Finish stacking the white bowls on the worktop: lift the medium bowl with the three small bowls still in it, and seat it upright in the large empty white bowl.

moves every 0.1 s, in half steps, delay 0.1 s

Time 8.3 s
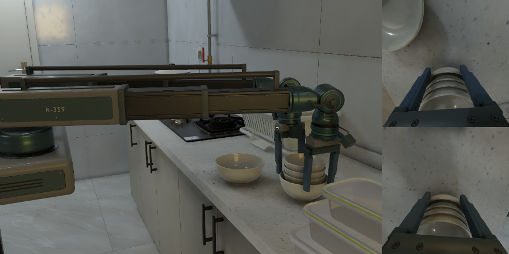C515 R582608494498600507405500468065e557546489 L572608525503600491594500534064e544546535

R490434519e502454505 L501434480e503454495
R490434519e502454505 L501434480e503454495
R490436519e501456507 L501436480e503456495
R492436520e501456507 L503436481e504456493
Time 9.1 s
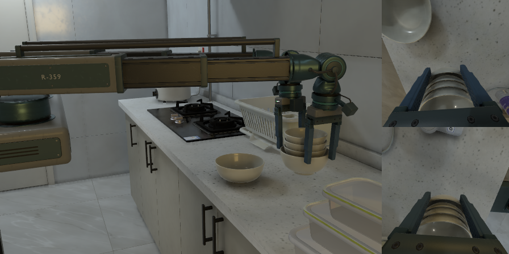C515 R581589494498600507405500468065e557526489 L572589525503600491594500534064e544526535

hold
hold
hold
R478494534 L489494494
R463494546 L474494507
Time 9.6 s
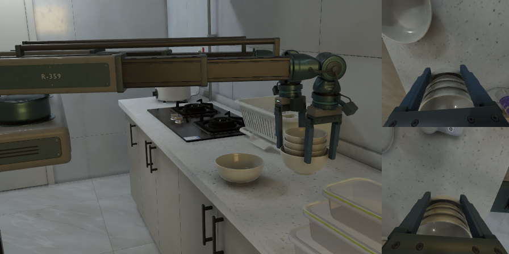C515 R581589494498600507405500468065e557526489 L572589525503600491594500534064e544526535

R449492559 L459492522
R440492568 L450492530
R431492577 L441492539
R425492583 L436492545
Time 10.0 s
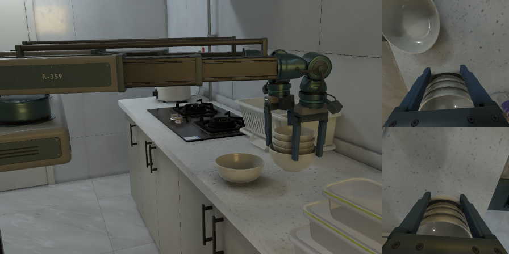C515 R573589502498600507405500468065e549526495 L564589532503600491594500534064e536526541

R421492587 L430494552
R418494588 L428494551
R420494584 L429494549
R422494584 L431494550
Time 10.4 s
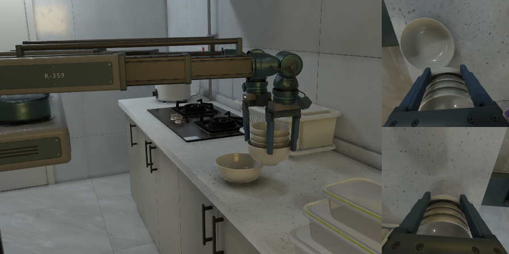C515 R559589515498600507405500468065e535526507 L549589546503600491594500534064e521526554

R430494578 L439494543
R436494570 L445494537
R446494560 L455494526
R459494548 L468494515
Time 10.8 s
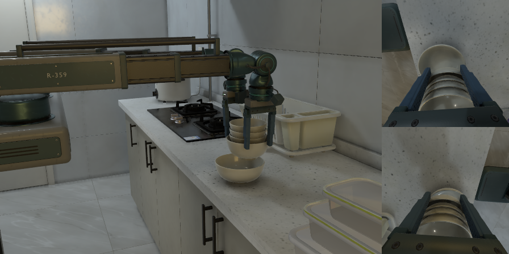C515 R545589528498600506405500467065e522526518 L535589559503600491594500535064e507526565

R475494534 L484494501
hold
R493496519 L501496485
hold
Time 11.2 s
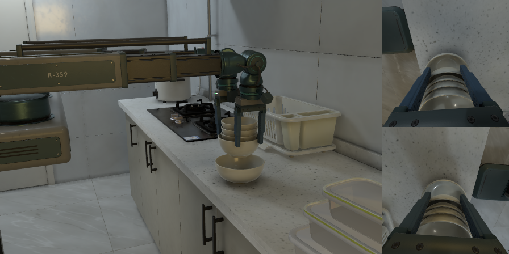C515 R540589532498600506405500467065e517526521 L531589563503600491594500535064e502526568

hold
hold
R493498517 L502498483
R493512517e502516505 L502512483e505516496
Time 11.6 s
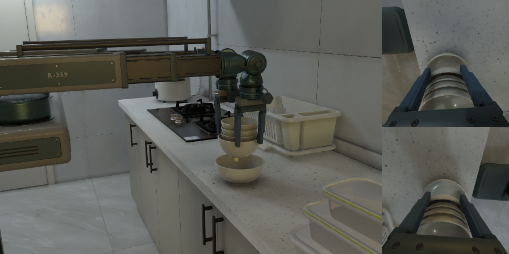C515 R540589533498600507406500467065e517526521 L530589563503600491594500535064e502526568

R493528517e502534505 L502528483e503534495
R493544517e502542505 L502544483e504542493
R493550517e501544507 L502550483e504544493
R492552516e501544507 L502552483e504544493
